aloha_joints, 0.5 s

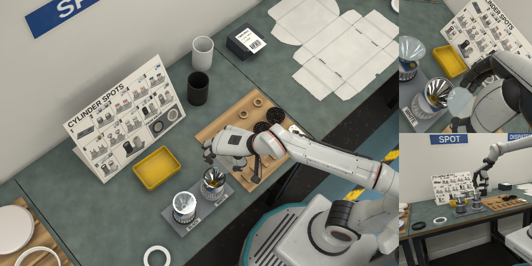R joints -16 -21 119 -15 53 -15, 490 144 177, 1 -2 -100, 96 29 0, 66, tips 21 23 176, 34 110 178, 9 110 177, -14 61 80, -31 59 72. Torso joints 325. Base. Camera 214 678 1566, 26 -36 -89, -76 -65 4
[-0.283, -0.374, 2.071, -0.262, 0.931, -0.255, 0.48, 0.021, 0.023, 0.176, 0.034, 0.110, 0.178, 0.009, 0.110, 0.177, -0.014, 0.061, 0.080, -0.031, 0.059, 0.072, 0.325, 0.000, 0.000, 0.000]

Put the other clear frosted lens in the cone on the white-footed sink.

[-0.373, -0.331, 2.046, -0.236, 0.913, -0.250, 0.38, 0.021, 0.032, 0.175, 0.033, 0.105, 0.178, 0.009, 0.107, 0.177, -0.015, 0.061, 0.080, -0.030, 0.059, 0.073, 0.325, 0.000, 0.000, 0.000]
